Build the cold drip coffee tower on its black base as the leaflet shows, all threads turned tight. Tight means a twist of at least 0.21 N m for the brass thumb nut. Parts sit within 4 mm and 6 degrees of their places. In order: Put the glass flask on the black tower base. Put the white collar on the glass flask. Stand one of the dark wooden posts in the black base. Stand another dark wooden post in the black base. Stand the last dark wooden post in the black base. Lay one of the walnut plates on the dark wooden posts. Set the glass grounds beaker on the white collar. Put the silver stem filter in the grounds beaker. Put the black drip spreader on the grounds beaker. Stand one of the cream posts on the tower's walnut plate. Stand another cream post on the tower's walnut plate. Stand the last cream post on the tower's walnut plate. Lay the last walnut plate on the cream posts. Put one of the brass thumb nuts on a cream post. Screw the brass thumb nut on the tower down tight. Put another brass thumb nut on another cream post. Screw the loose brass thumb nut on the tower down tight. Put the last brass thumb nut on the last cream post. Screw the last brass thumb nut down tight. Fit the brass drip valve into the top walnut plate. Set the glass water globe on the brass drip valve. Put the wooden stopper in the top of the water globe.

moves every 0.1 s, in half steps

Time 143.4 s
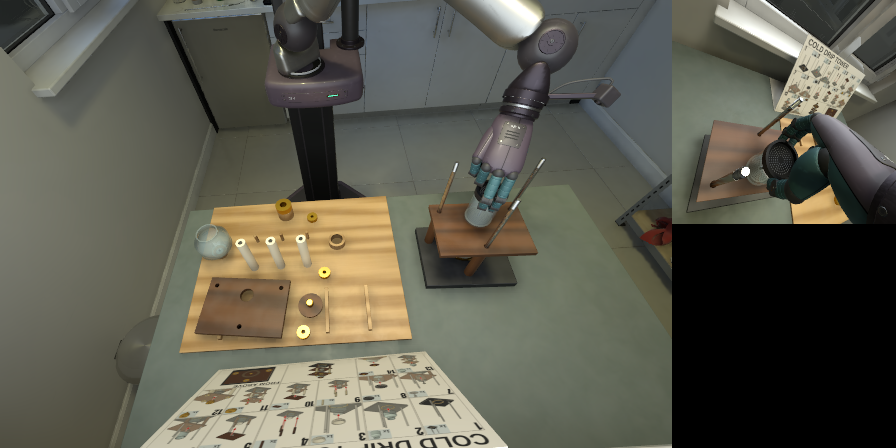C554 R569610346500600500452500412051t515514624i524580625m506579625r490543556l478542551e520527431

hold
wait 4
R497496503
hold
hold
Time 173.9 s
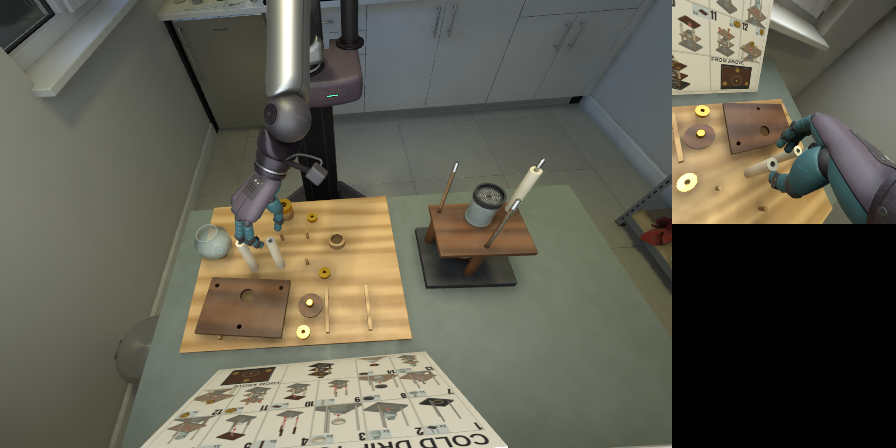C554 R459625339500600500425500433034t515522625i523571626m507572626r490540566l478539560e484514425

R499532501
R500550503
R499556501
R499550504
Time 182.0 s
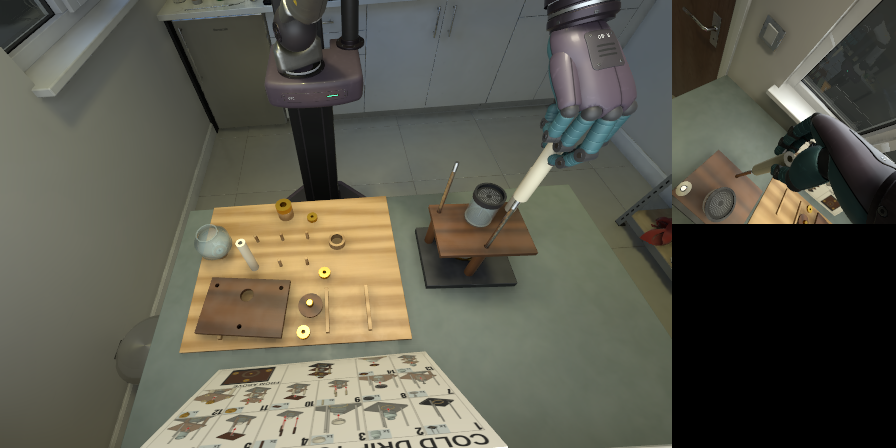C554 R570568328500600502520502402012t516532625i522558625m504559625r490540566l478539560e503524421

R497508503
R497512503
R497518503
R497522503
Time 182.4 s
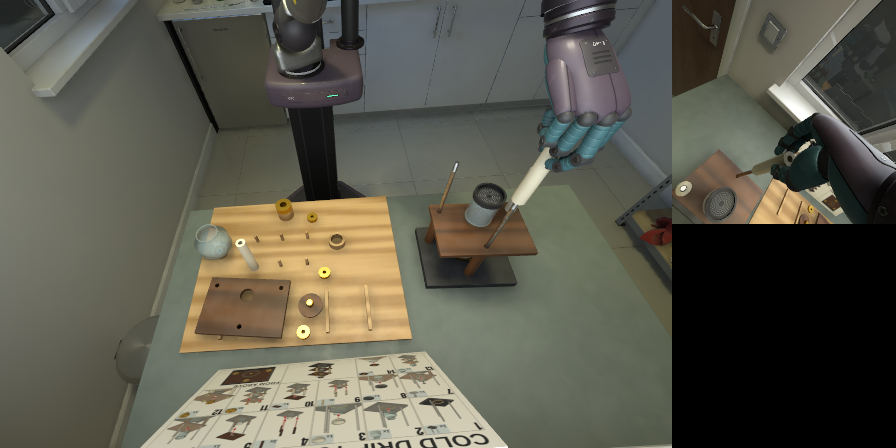C554 R570570328500600502520502402012t516532625i522558625m504559625r490540566l478539560e503524421

R497522503
R497522503
R497520503
R497518503
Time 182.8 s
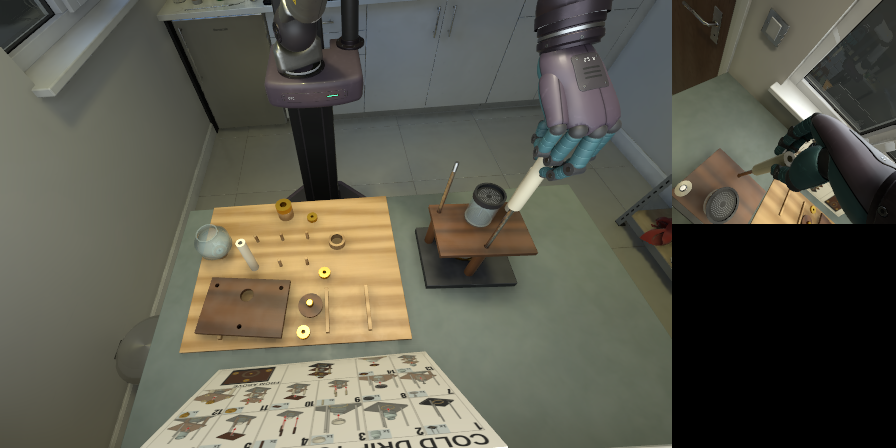C554 R570574328500600502520502402012t516532625i522558625m504559625r490540566l478539560e503524421

hold
R497506503
hold
hold
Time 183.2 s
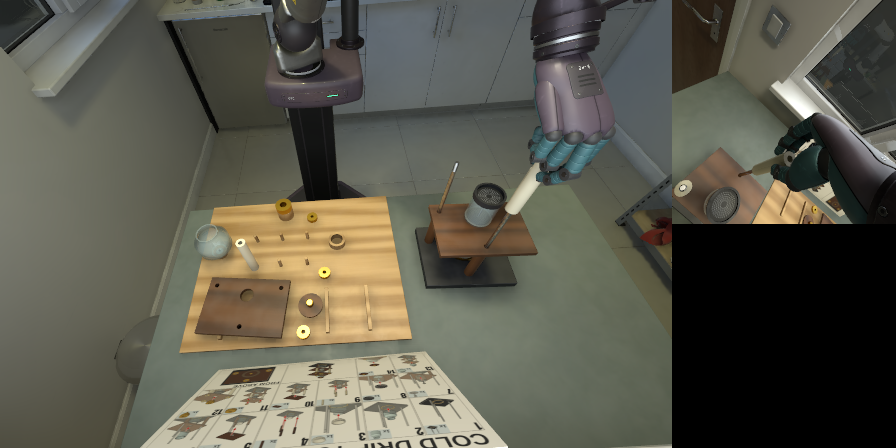C554 R570576328500600502520502402012t516532625i522558625m504559625r490540566l478539560e503524421

hold
R497518503
R497544503
R497576503
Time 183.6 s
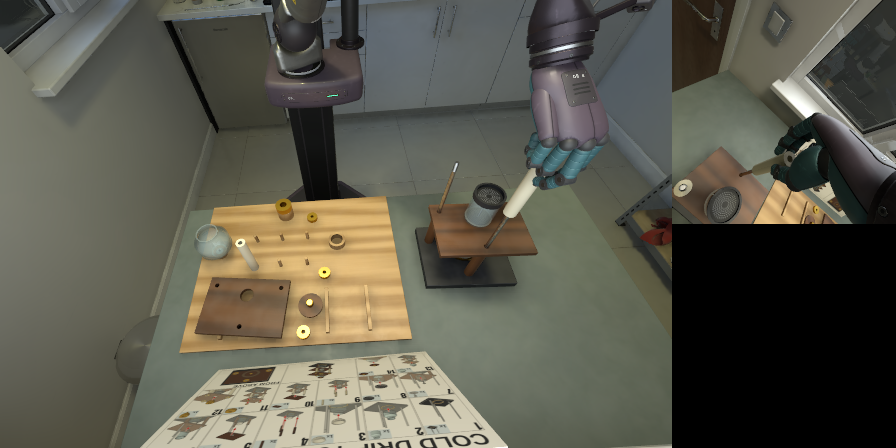C554 R570579328500600502520502402012t516532625i522558625m504559625r490540566l478539560e502524421

R496600501
R497610503
R497608503
R497590503
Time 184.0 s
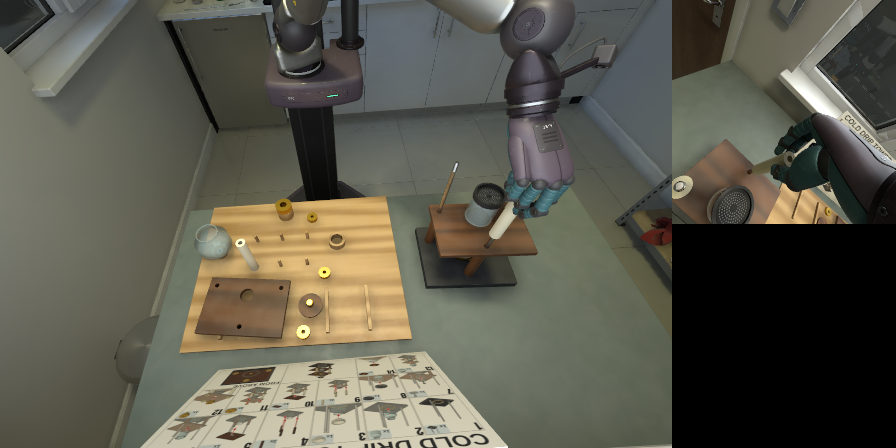C554 R569596328500600502520502402012t516532625i522558625m504559625r490540566l478539560e503526420

R497572503
R497548503t498501499i498500500m500498500
R497532503t497502499i498499500
Rt497503498m499496500
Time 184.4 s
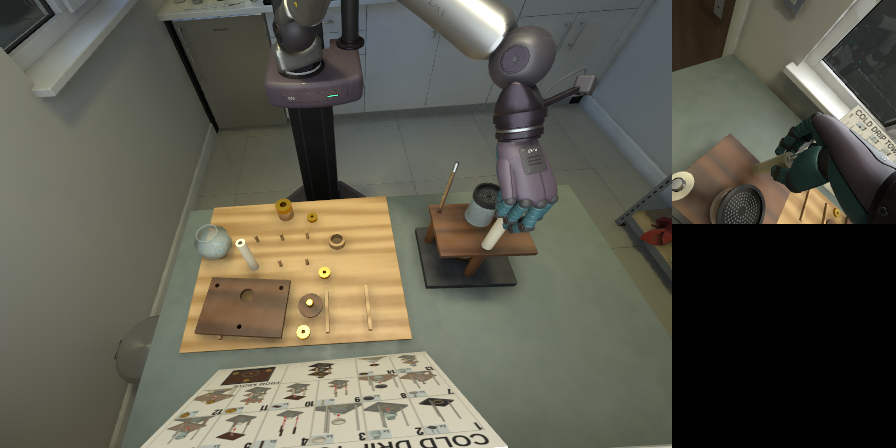C554 R569605328500600502520502402014t515530625i521559626m504560626r490540566l478539560e505527419

Rt498506498i499498500m499495499
Rt499508498i500498500
Rt499510497m501494497
hold
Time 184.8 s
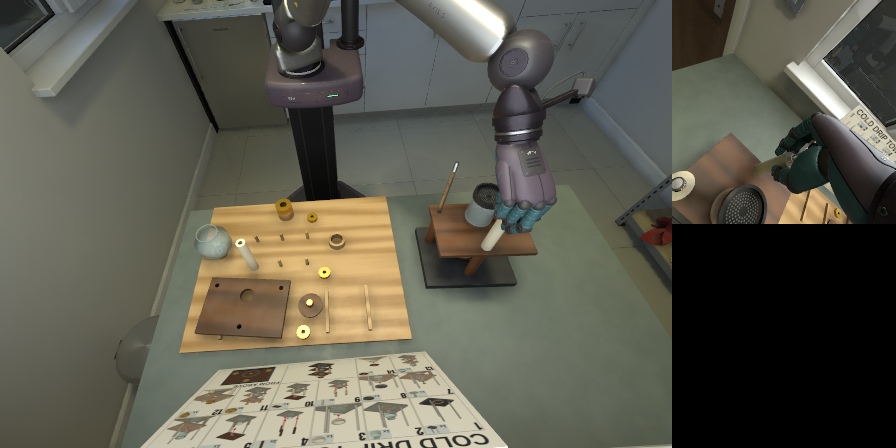C554 R570605328500600502520502402012t515531624i520558626m503559626r490540566l478539560e505528419

hold
Rt499501500i501500500m500499500
Rt500499500i499500500m499500500
Rt500498500i499502500m499502500
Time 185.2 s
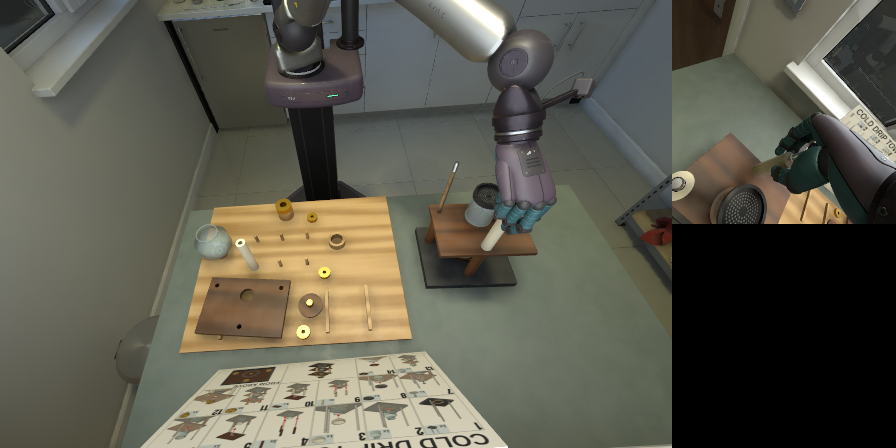C554 R569605328500600502520502402015t515530624i520559626m503560626r490540566l478539560e505528419

R497492503t500496500i499504500m499504500
R497472503t500490500i500513500m500512500e493498499
R499446501t500492500i502512500m502510500e489492503
R499418501t500497500i503507499m503506499e487486507
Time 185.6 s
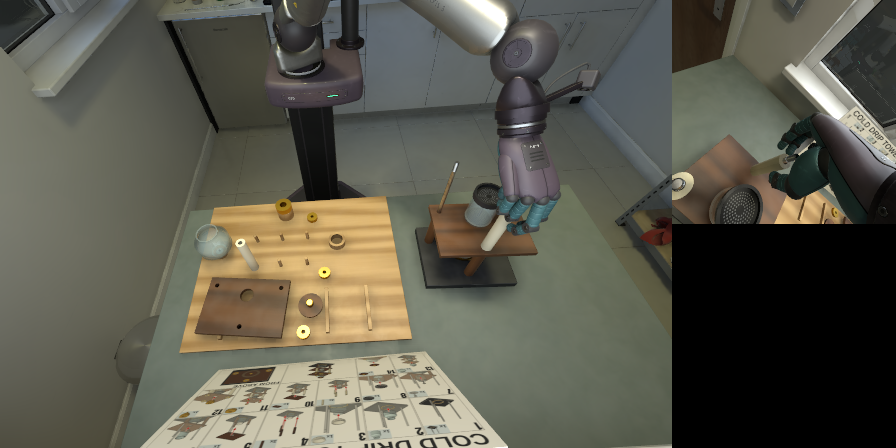C554 R569601328500600502520502402034t515521624i521571626m504571626r490540566l478539560e504527419

R497402503m503502499e489484508
R497404503e491488508
R494418503i501500500m501500500e493490507
R482436504500504500500e490488510
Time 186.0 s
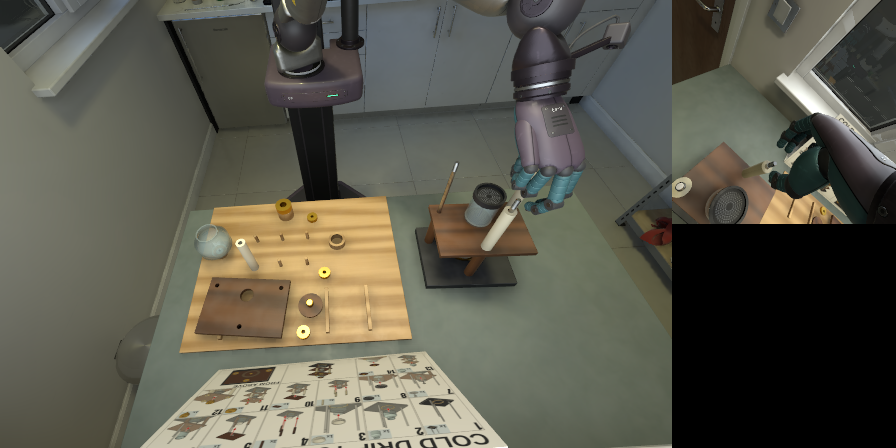C554 R569587328500600502520502402034t515522625i523571625m506571625r490540566l478539560e502525420

R463452506500508500500
R431478507500516500500
R402504510500522500500
R380524512499528501500
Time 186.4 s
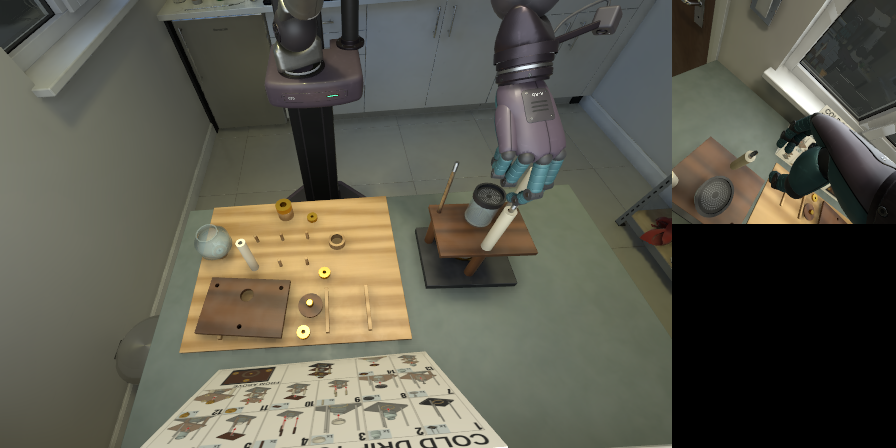C554 R559584329500600502512502401034t515522625i524571625m506571625r490540566l478539560e498520424

R367536514499532501500
R361542514499532501500
R359544514500534500500
R359544514500532500500
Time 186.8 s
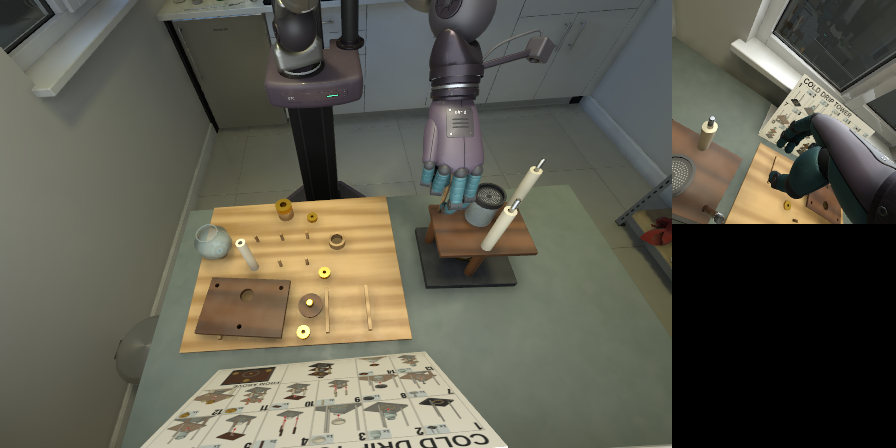C554 R538591331500600501494501400034t515522625i524571625m506571625r490540566l478539560e492513430

R359542514500534500500
R359542514500532500500
R360542515500532500500
R359542514500532500500
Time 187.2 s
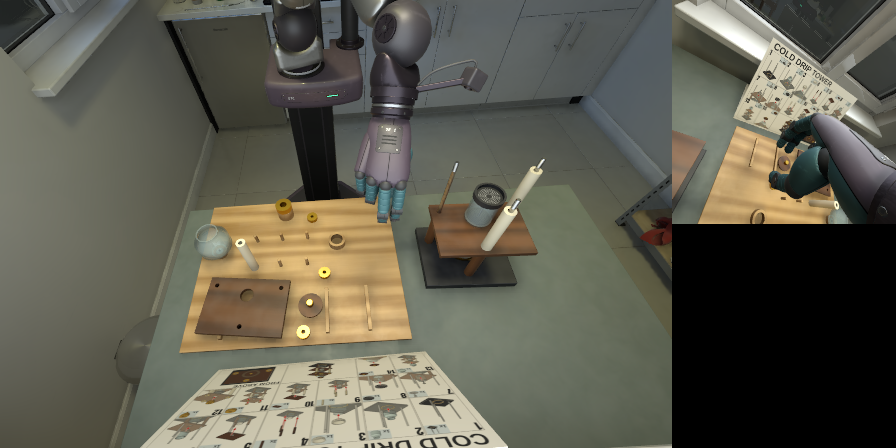C554 R516598332500600501476501403034t515522625i524571625m506571625r490540566l478539560e488510434

R359544514499534501500e476492507
R359542514499534501500
R359544514499534501500
R359544514500534500500
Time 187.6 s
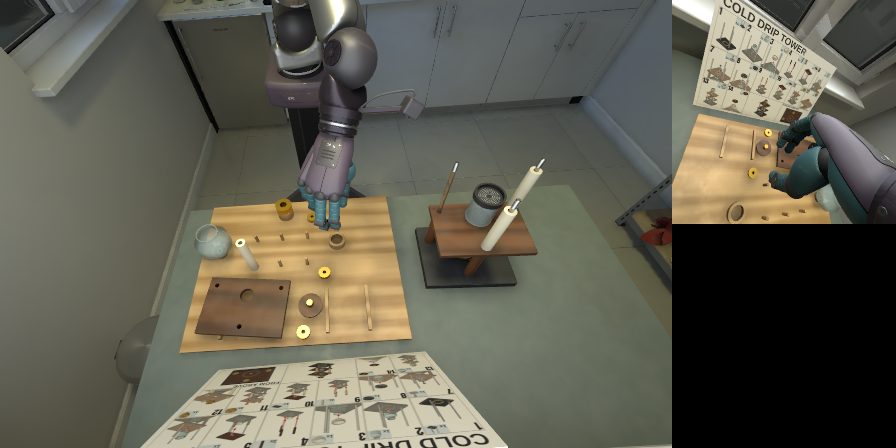C554 R494605334500600500459500409034t515522625i524571625m506571625r490540566l478539560e484508435

R361544514500532500500
R361544514500532500500
R361542514500532500500
R359544514499534501500
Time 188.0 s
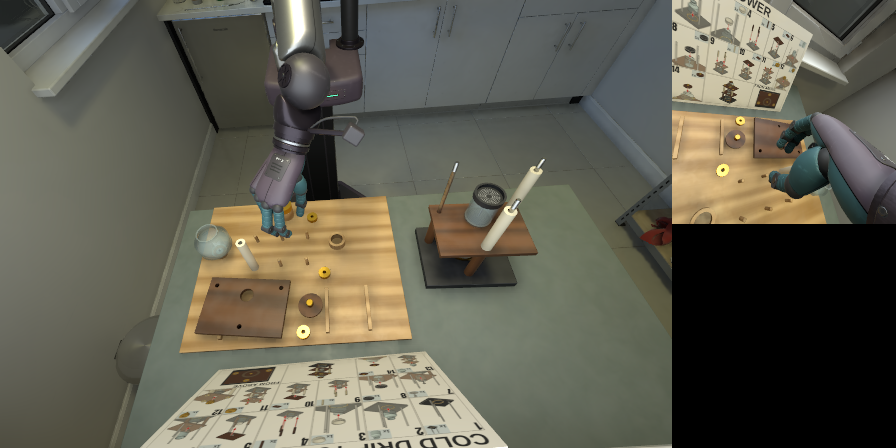C554 R472612336501600501443501418034t515522625i524571625m506571625r490540566l478539560e481509433

R360542515499534501500
R364542514499532501500
R374540512500530500500
R395536511500524500500
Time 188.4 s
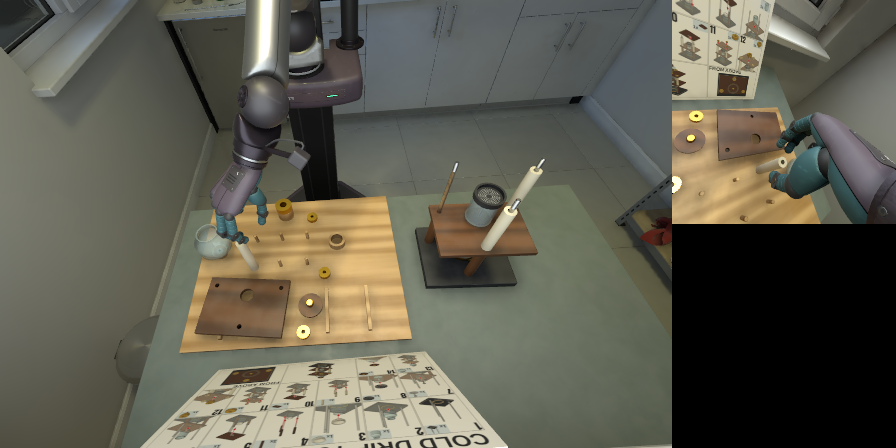C554 R451619338500600500430500429034t515522625i524571625m506571625r490540566l478539560e479511429

R419532510500518500500
R452530505
R473530504499506501500
R492522503
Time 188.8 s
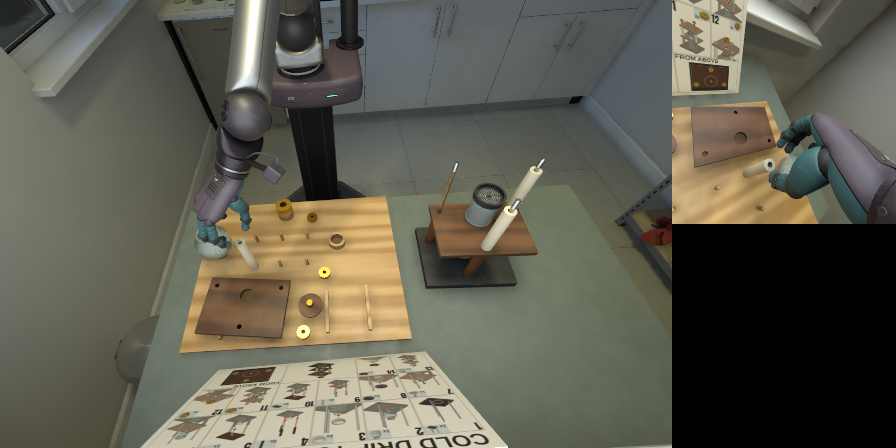C554 R443624338500600500426500433034t515522625i524571625m506571625r490540566l478539560e477514425

hold
hold
hold
R499500501
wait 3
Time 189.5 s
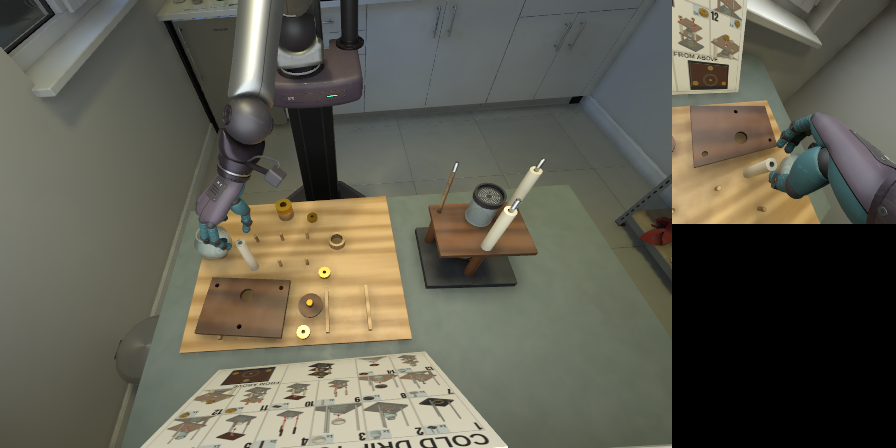C554 R443625338500600500425500433034t515522625i524571625m506571625r490540566l478539560e479515424

R499500501
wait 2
R500516503
R500532503
R500550503
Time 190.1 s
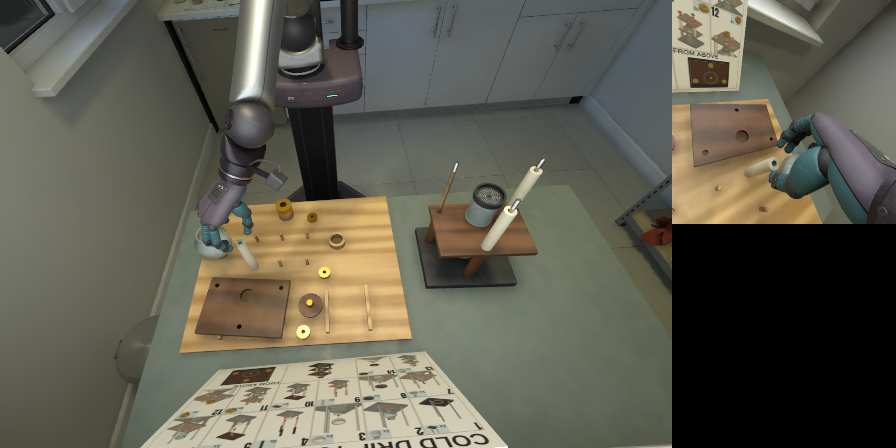C554 R443628338500600500425500434034t515522625i524571625m506571625r490540566l478539560e479516422

R501556501e511528466
R500550503e509528469
R500540503e507522476
Re507516484
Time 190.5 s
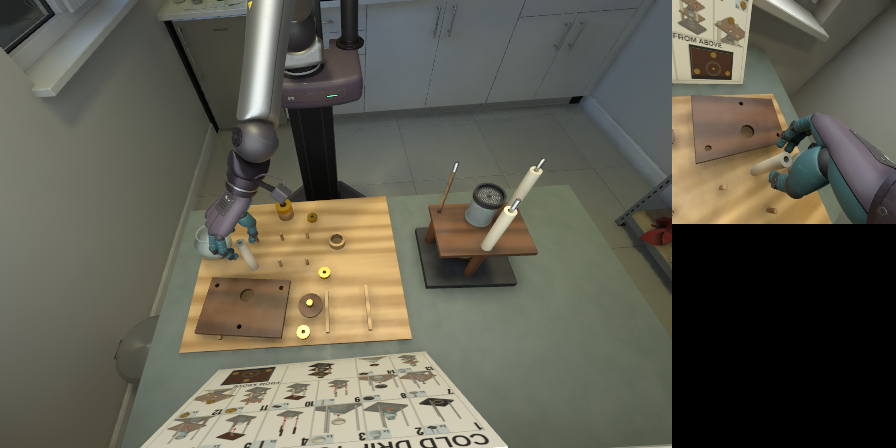C554 R443636338500600500425500433034t515522625i524571625m506571625r490540566l478539560e481520418

R499512504
hold
hold
hold
Rt501508500i498497501m498496501
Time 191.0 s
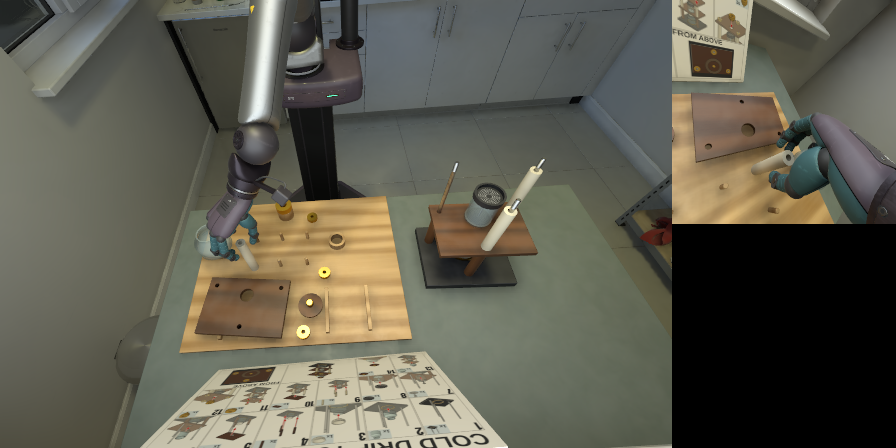C554 R443637338500600500425500433033t515523625i523571625m506571625r490540566l478539560e482521417

Rt501509500
Rt501508500i499497501m498496501
Ri500497500m499496500
Rt500502500i500496500m500495500
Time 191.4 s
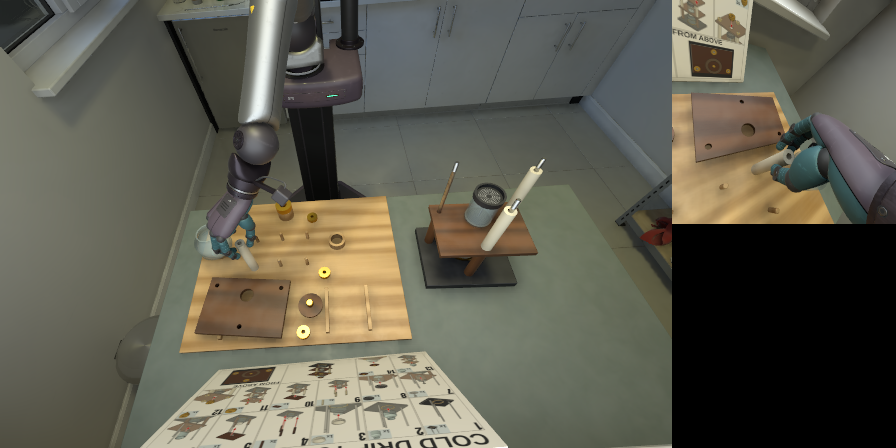C554 R443637338500600500425500433020t516532625i522567626m504565626r490540566l478539560e482521417

Ri499496500m500495500
Ri499496500m500495499
Ri500495499m500495499
Rt500502500i500494499m501494498
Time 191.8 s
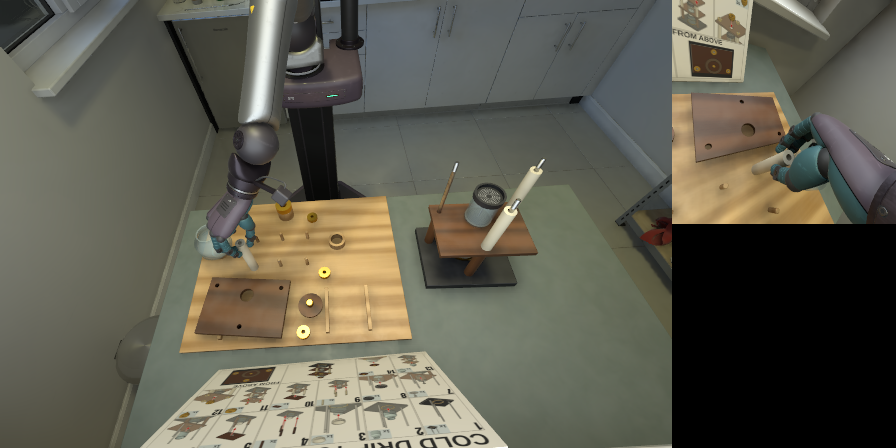C554 R443637338500600500425500433015t516531625i521561626m504561626r490540566l478539560e482521417

Rt499503499m501493497
Rt499505498i499496499m501493497
Ri499495499m500493497
Rt499508498i499495498
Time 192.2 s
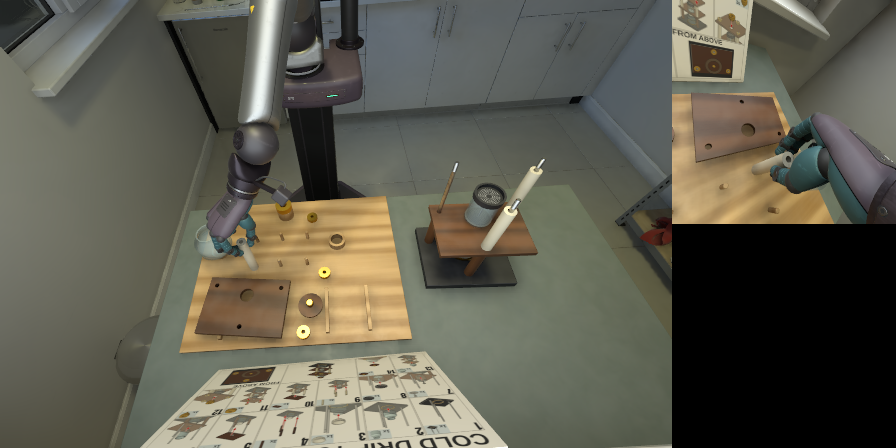C554 R443637338500600500425500433013t516529625i521558626m504558625r490540566l478539560e482521417

Rt499511497i500495498
R499490501
R499474501
R499458501
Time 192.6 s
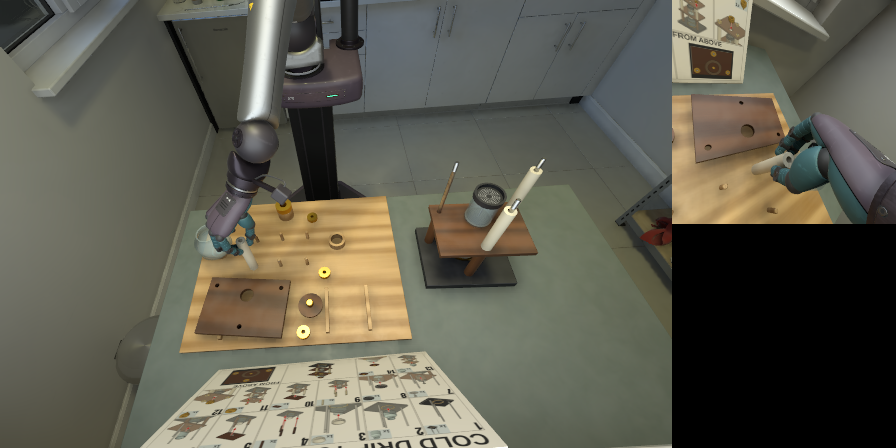C554 R443635338500600500425500433013t516530625i521558625m504558625r490540566l478539560e481520418

R499446501
R499438501
R499428501
R499430501
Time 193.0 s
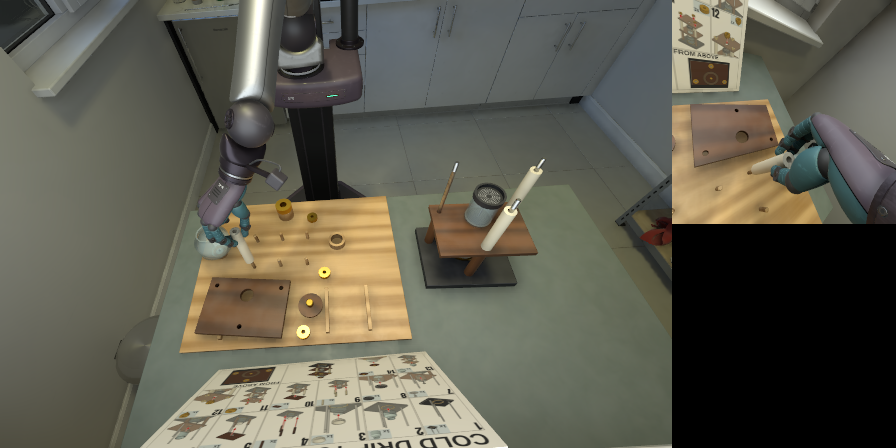C554 R443625338500600500425500433013t516530625i521558625m504558625r490540566l478539560e479516423

R500442503
R500462503
R501478501
hold
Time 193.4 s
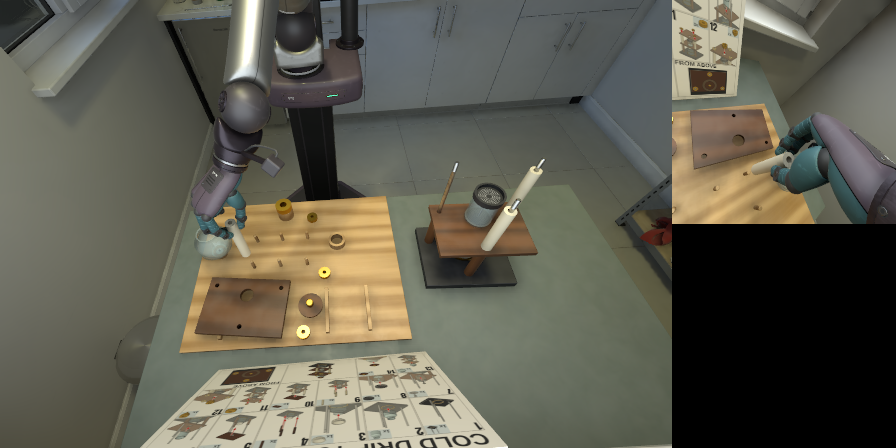C554 R443619338500600500425500433012t516530625i521558625m504558625r490540566l478539560e477512427

R499496501
hold
hold
R520488506500494500500
R544474507500486500500
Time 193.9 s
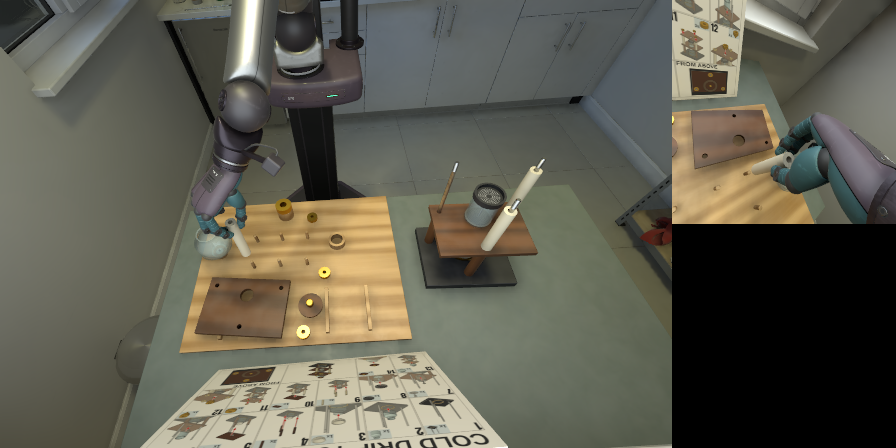C554 R444618338500600500426500433013t516530625i521558625m504558625r490540566l478539560e477512427

R579456512500474500500
R603444513503466500500
R620436516503460500500
R626432516503458500500
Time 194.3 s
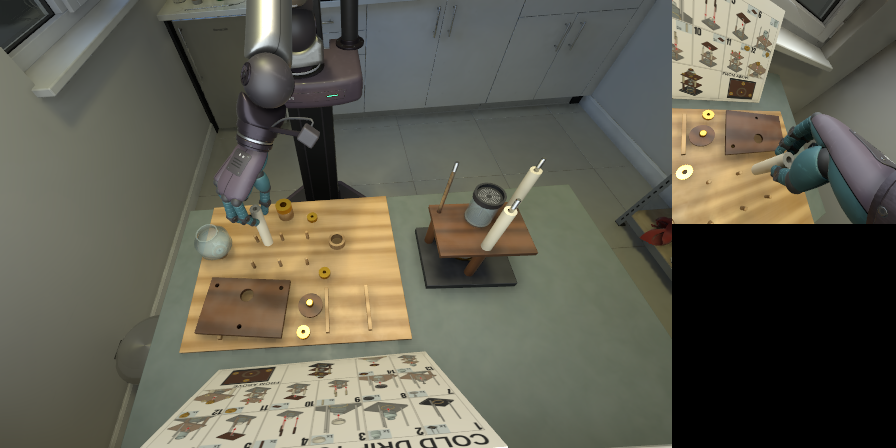C554 R460610340500600501439500420012t516530625i521558625m504558625r490540566l478539560e478508435

R629430516500458500500
R629430519500458500500
R629430519500458500500
R629430519501458499500
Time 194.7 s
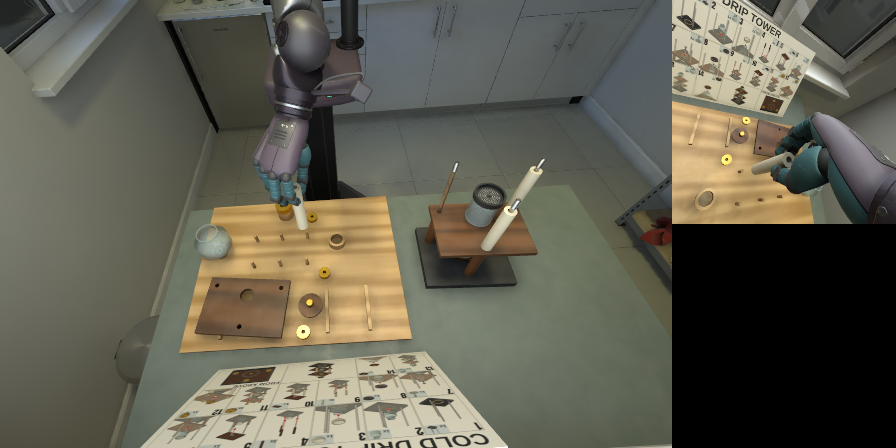C554 R481599343499600501459500409012t516530625i521558625m504558625r490540566l478539560e478503444

R629430519501458499500
R629430516501458499500
R629430516501458499500
R629430516501458499500
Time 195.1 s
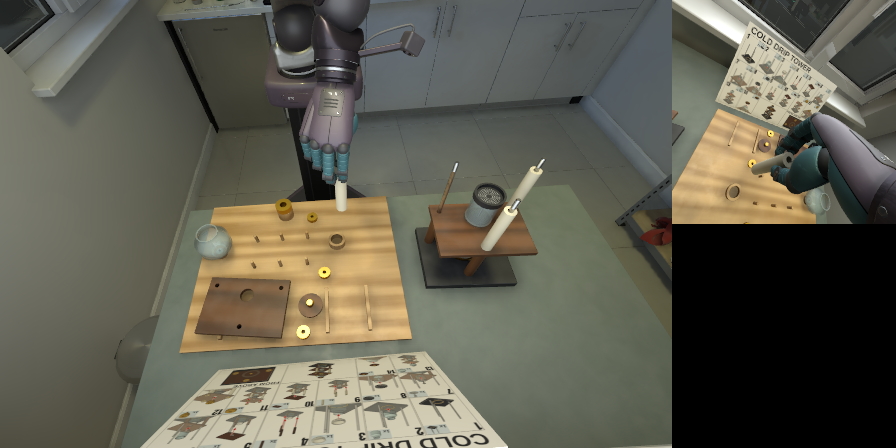C554 R501588345499600501481501402012t516530625i521558625m504558625r490540566l478539560e478502449

R630430517500456500500
R629428519500456500500
R629430519500458500500
R627430517501458499500e503504483
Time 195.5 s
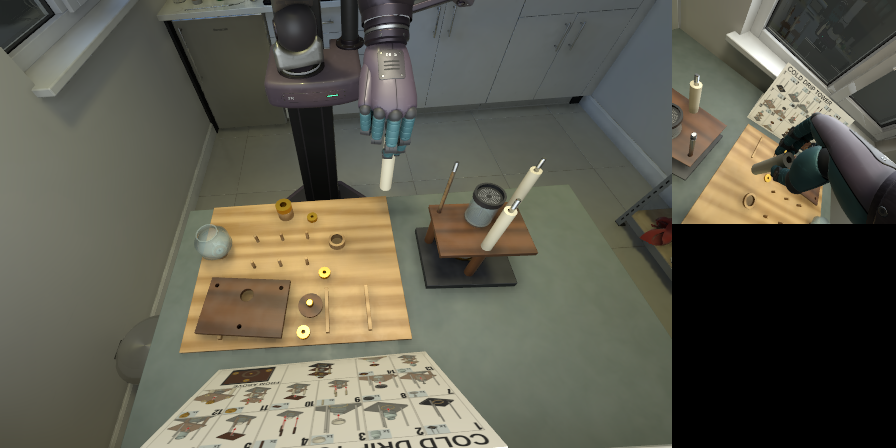C554 R522577347498600501505501400012t516530625i521558625m504558625r490540566l478539560e479501450

R627430517501458499500
R624430517501458499500
R614436516501462499500
R602444517500466500500
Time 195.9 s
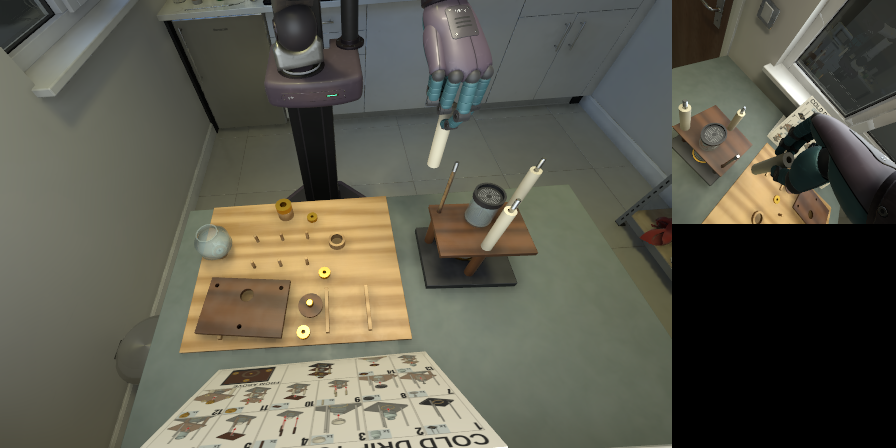C554 R542567350498600502527502404012t516530625i521558625m504558625r490540566l478539560e480503447

R578466513500474500500
R554488509500482500500
R528510506501490499500
R511522503
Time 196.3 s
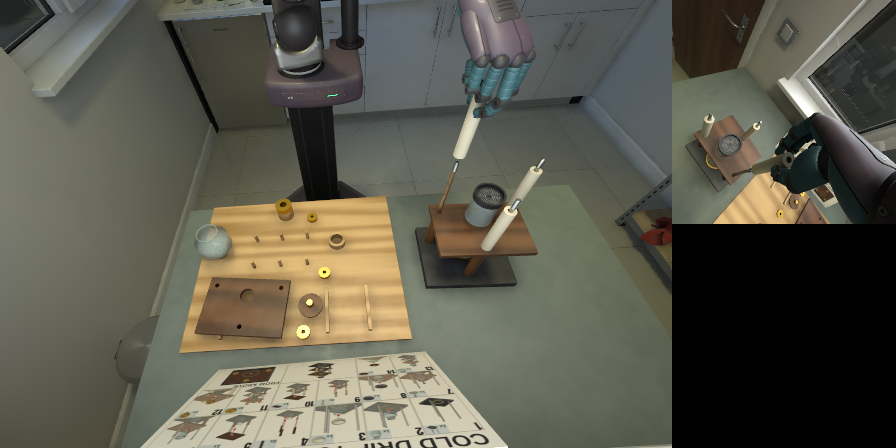C554 R551565351498600502536503407012t516530625i521558625m504558625r490540566l478539560e483504443

R501520504
hold
R497504503
hold
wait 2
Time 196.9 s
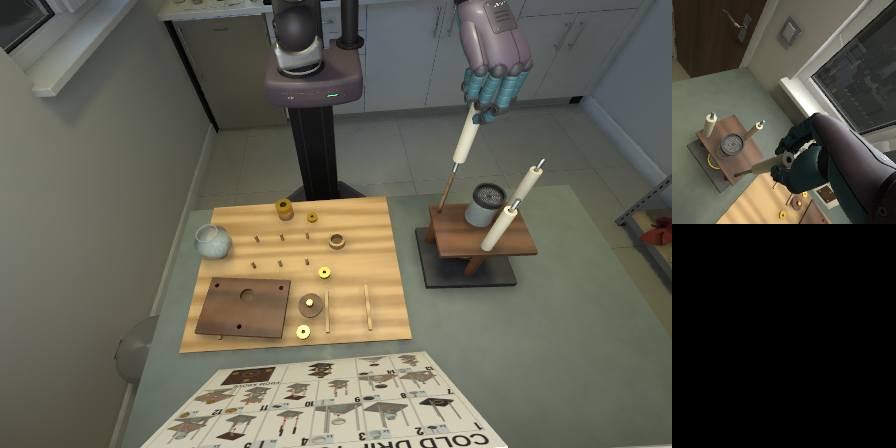C554 R551568351498600502536503407012t516530625i521558625m504558625r490540566l478539560e483504443

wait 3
R494502503
R494506503
R494512503
R496514501
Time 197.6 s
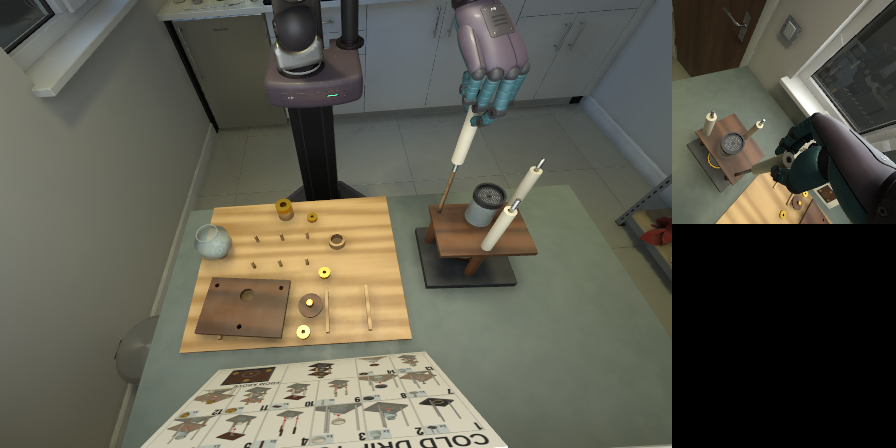C554 R551569351498600502536503407012t516530625i521558625m504558625r490540566l478539560e483504443

R499518501
R499522501
R497524503
R497524503
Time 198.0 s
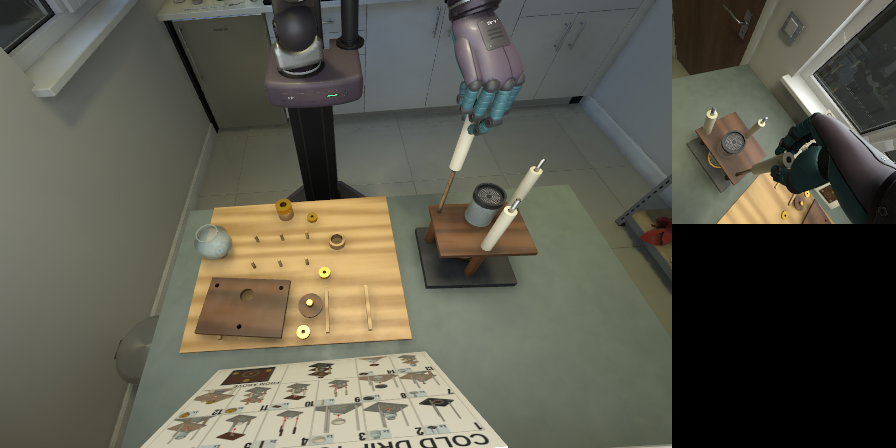C554 R551573351498600502536503407012t516530625i521558625m504558625r490540566l478539560e483505442

R497520503
R497518503
R497512503
hold
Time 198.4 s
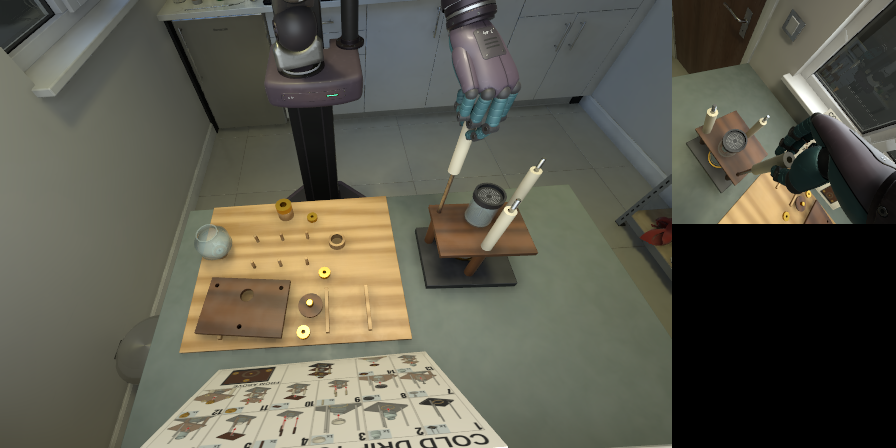C554 R551575351498600502536503407012t515530625i521558625m504558625r490540566l478539560e483505442

Rt499505500i500501501m500501501
Rt499507500m500502501
Rt499509499i500501501m500501500
Rt499510498i500498500
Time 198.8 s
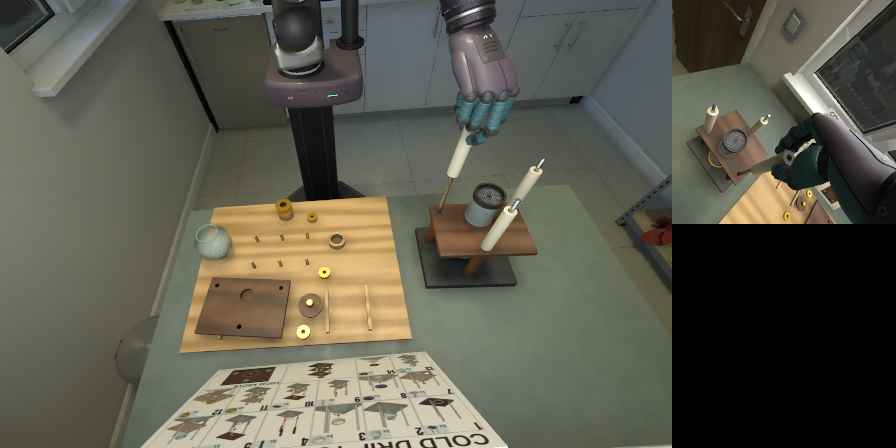C554 R551576351498600502536503407014t515533625i521561627m504562627r490540566l478539560e483505441

Rt500509497m501496498
R497502503i500498499m501493497
R497520503
R497544503
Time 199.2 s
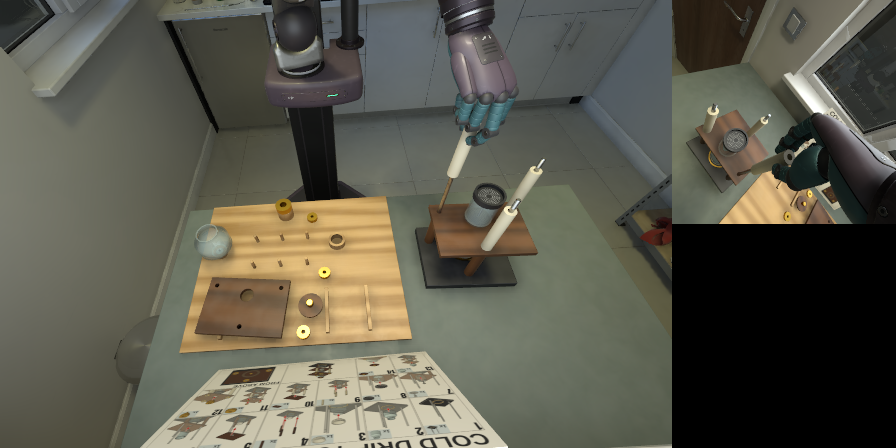C554 R551576351498600502536503407013t515533625i521561627m504562626r490540566l478539560e483505441

R497574503
R499598501t499499499
R499610501
R499610501
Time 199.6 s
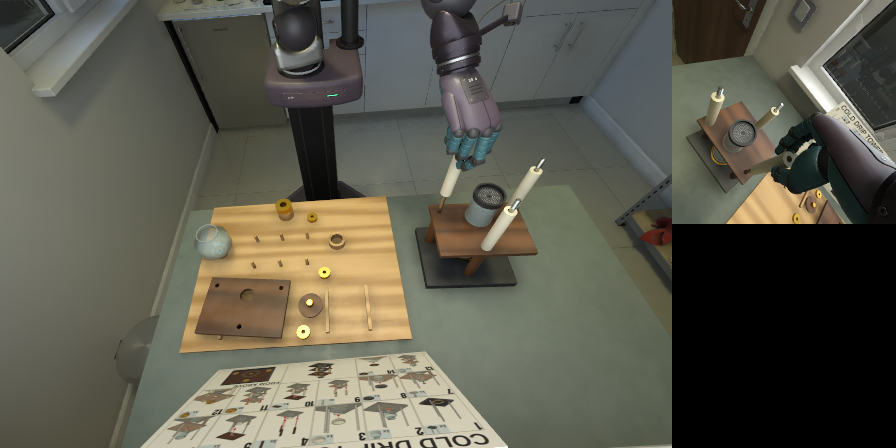C554 R551592351498600503536503407015t514529624i521560626m505559625r490540566l478539560e486507438

R497592503t499505498
R497570503t500508499
R497548503t500510499
R497532503
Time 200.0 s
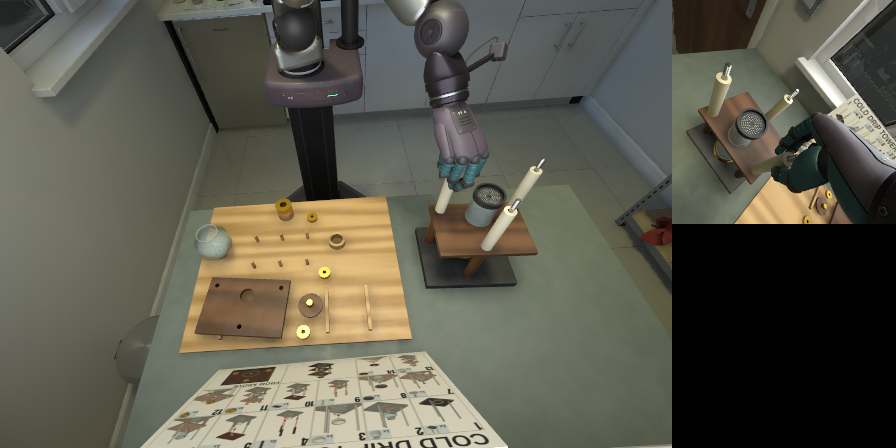C554 R551604351498600503536503407014t515531625i521560626m505559625r490540566l478539560e489509435

hold
Rt499503499
Rt499504498
Rt499506497i500499499
Rt500508496
